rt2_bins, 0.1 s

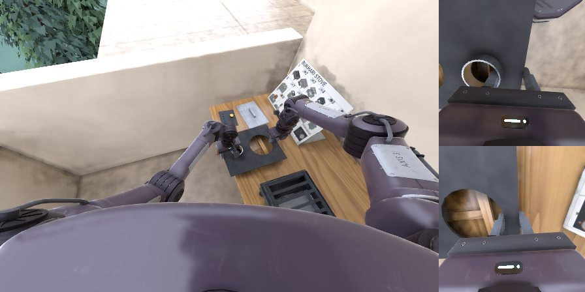R 587 -290 42, 3 1 -100, 36 -93 0, 31. L 484 -25 39, -6 -1 -100, -35 94 1, 48. Base. Camera 127 0 755, 50 2 -87, 4 -100 0

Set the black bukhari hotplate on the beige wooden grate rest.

0 128 128 126 128 128 128 210 128 128 126 128 128 128 166 128 128 128
